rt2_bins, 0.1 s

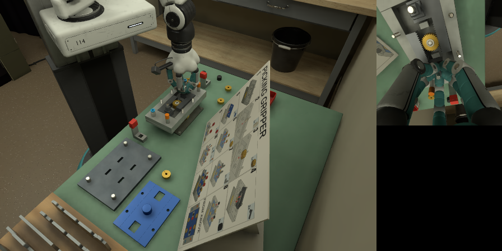R 364 187 86, 1 2 -100, -65 76 1, 6, tips 0 -10 145, 11 -4 147, 7 8 145, -7 10 146, -12 -4 147. Base. Camera 938 -186 636, -57 38 -73, 57 82 -2

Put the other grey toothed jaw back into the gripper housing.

0 128 128 125 128 128 128 224 128 126 130 132 127 132 130 130 131 126 130 132 125 127 132 128 128 128
